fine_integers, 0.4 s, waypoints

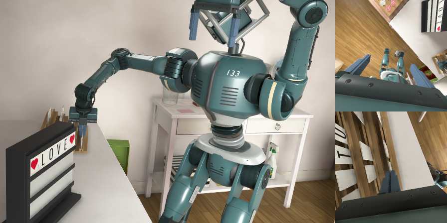R 271 -519 66, -23 -26 -94, -75 66 0, 3. L 399 121 556, 0 0 -100, 0 -100 0, 110. Base. Camera 1288 646 637, -78 -56 -28, -61 79 11
27091,-51931,6640,11547,-25668,2081,259,39882,12059,55592,31409,10,10,11000,0,0,0

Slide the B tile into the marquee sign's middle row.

27091,-51931,8640,11597,-25647,2088,4,39882,12073,55527,31410,10,10,11000,43,13,1
